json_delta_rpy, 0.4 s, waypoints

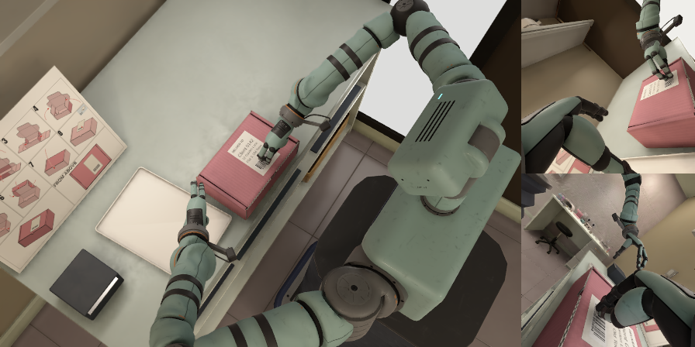R 395 -35 911, 7 38 -92, 12 91 39, 0, tips 11 39 103, 18 41 105, 3 42 105. L 437 179 973, 26 -33 -91, -59 69 -42, 81, tips 13 10 103, 18 -89 104, 3 -89 105. Base. Camera 101 462 2162, 21 -33 -92, -82 -57 2

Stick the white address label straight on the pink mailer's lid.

{"right": {"position": {"x": 1.5, "y": -43.9, "z": 49.7}, "rotation": {"roll": 0.1, "pitch": 0.0, "yaw": -1.1}, "grip": 0.93, "thumb": {"thumb_x": 0.9, "thumb_y": -45.0, "thumb_z": 1.6}, "index": {"index_x": 0.3, "index_y": 44.1, "index_z": 1.0}, "middle": {"middle_x": 0.1, "middle_y": 43.6, "middle_z": 1.0}}, "left": {"position": {"x": -0.2, "y": 0.0, "z": -0.2}, "thumb": {"thumb_x": 0.0, "thumb_y": 0.1, "thumb_z": 0.0}, "index": {"index_x": 0.0, "index_y": 0.3, "index_z": -0.4}, "middle": {"middle_x": 0.0, "middle_y": -0.2, "middle_z": 0.0}}, "base": {"forward": 0.1, "left": -0.1, "turn_left": 0.0}}
